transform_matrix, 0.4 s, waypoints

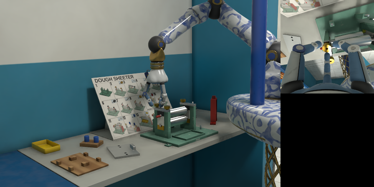R 202 467 157, 1 1 -100, -20 -98 -1, 36, tips 0 -26 147, 22 13 147, -23 13 147. Base. Camera -1122 774 407, 97 -17 -15, -18 -98 -3
matrix: 0.980 -0.200 0.008 0.202 -0.200 -0.980 0.008 0.467 0.006 -0.010 -1.000 0.157; gripper: 0.036; thumb: 0.000 -0.026 0.147; index: 0.022 0.013 0.147; middle: -0.023 0.013 0.147
base: 0.000 0.000 0.000

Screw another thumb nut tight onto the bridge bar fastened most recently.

matrix: 0.981 -0.196 0.008 0.202 -0.196 -0.981 0.008 0.468 0.006 -0.009 -1.000 0.157; gripper: 0.033; thumb: 0.000 -0.023 0.147; index: 0.019 0.011 0.147; middle: -0.020 0.012 0.147
base: 0.000 -0.001 0.000
